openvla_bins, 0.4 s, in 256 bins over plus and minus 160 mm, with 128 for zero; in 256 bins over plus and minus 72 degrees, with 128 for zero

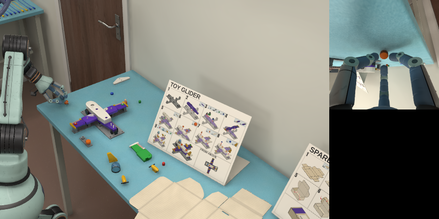R -513 -56 2277, 70 61 38, 41 -77 49, 27, tips 0 -22 147, 18 10 146, -18 10 146. Base. Camera 1300, 0 -82 -57

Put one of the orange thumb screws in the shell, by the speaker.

138 136 132 128 127 127 53 128 128 128 128 128 128 128 128 128 128 128 128
